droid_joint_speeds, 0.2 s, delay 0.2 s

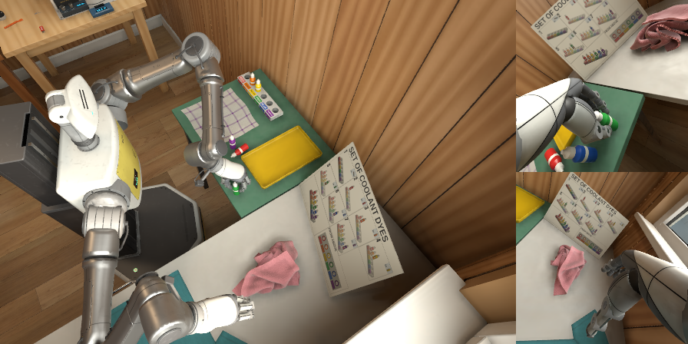R joints -21 83 67 124 96 -98 24, 377 -560 233, 0 0 -100, 100 0 0, 104, tips 9 -10 133, 25 112 135, 7 113 135, -11 113 131. L joints 112 26 -88 107 -109 72 -83, 478 -131 48, 0 0 -100, -96 27 0, 21, tips 15 -30 135, 26 -67 136, 6 -67 135, -11 -44 71. Torso joints 504. Base. Camera 444 -666 1154, 10 46 -88, 98 -22 0

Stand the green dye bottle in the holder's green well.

[0.00, 0.00, 0.00, 0.00, 0.00, 0.00, 0.00, 0.00, 0.000, 0.000, 0.000, 0.000, 0.000, 0.000, 0.000, 0.000, 0.000, 0.000, 0.000, 0.000, 0.03, 0.02, 0.02, 0.00, 0.04, 0.01, -0.03, 0.96, 0.002, -0.029, -0.010, 0.000, 0.013, -0.005, -0.001, 0.011, -0.005, 0.000, 0.000, -0.016, 0.000, 0.000, 0.000, 0.00]
